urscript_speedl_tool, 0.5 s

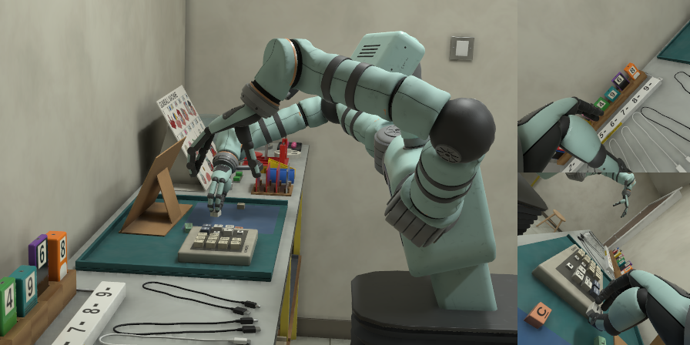R -86 544 2038, -13 94 -32, -23 -34 -91, 14, tips 13 25 104, 18 52 105, 3 52 105. L -45 299 1355, 0 100 0, 100 0 -8, 81, tips 13 10 103, 18 -89 104, 3 -90 105. Base. Camera 616, 1 22 98, 100 -3 0

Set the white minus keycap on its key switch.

speedl(in_tool([0.126, 0.029, 0.001, -0.07, 0.60, -1.54]), a=5) # right
rq_move(255) # right
set_thumb([0.000, 0.002, 0.000]) # right
set_index([0.000, 0.000, 0.000]) # right
set_middle([0.000, -0.002, 0.000]) # right
speedl(in_tool([0.000, 0.000, 0.000, 0.00, 0.00, 0.00]), a=5) # left
rq_move(0) # left
set_thumb([0.000, 0.000, 0.000]) # left
set_index([0.000, 0.000, 0.000]) # left
set_middle([0.000, 0.000, 0.000]) # left
set_base([0.000, 0.000, 0.000])
